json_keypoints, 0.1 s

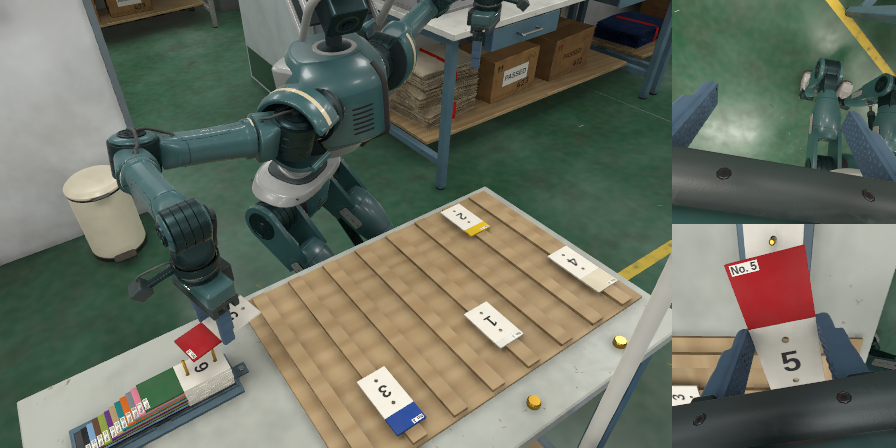R 145 -635 925, -1 0 -100, -96 27 1, 55. L 273 359 1014, 1 1 -100, 1 -100 -1, 110. Base. Camera 609 -1002 1570, -40 66 -63, 88 48 -6
{"right": {"points": [146.0, -634.9, 1044.5, 181.4, -645.5, 924.3, 109.0, -624.8, 924.7]}, "left": {"points": [272.6, 358.5, 1133.8, 273.8, 294.3, 1013.4, 272.8, 424.3, 1014.3]}, "base": [0.0, 0.0, 0.000]}

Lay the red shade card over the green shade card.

{"right": {"points": [129.9, -674.5, 1040.5, 158.9, -690.0, 920.5, 99.1, -662.9, 920.5]}, "left": {"points": [272.8, 358.3, 1133.8, 273.9, 294.2, 1013.4, 272.9, 424.2, 1014.3]}}
